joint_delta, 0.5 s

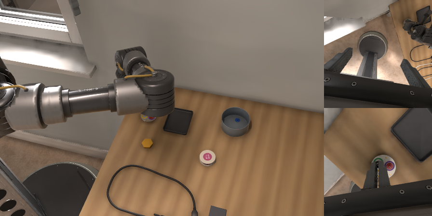R joints 85 32 -108 113 -68 -27 164, 496 -208 40, 26 2 -97, 7 -100 0, 5. L joints 157 -2 -120 103 -38 58 -155, 387 -10 454, 0 0 -100, 0 -100 0, 110. Torso joints 727. Camera 108 -955 1075, 32 54 -78, 80 -59 -8

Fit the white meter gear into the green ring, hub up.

R491499499492507494491501
